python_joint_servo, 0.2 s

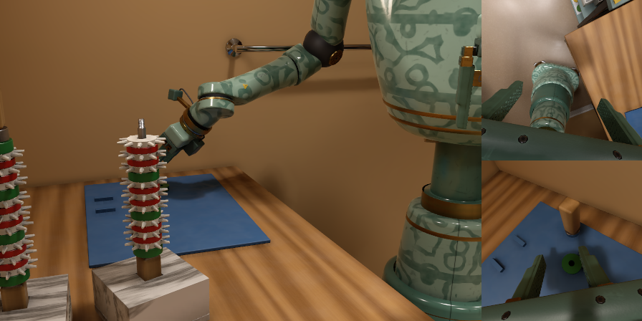R joints -40 6 43 101 149 64 59, 11 -631 83, -10 -70 -71, -99 14 0, 49. L joints 94 12 -109 106 111 -86 119, 349 4 282, 0 0 -100, -1 -100 0, 110. Torso joints 499. Base. Camera 977 -145 393, -92 -28 -28, -29 96 1
right.servo_j([-0.702, 0.107, 0.748, 1.771, 2.608, 1.120, 1.037])
right.gripper.move(0.049)
left.servo_j([1.632, 0.208, -1.894, 1.856, 1.944, -1.496, 2.080])
left.gripper.move(0.110)
torso.move(0.499)
base.move(0.000, 0.000, 0.000)

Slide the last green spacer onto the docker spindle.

right.servo_j([-0.679, 0.102, 0.761, 1.716, 2.590, 1.103, 1.062])
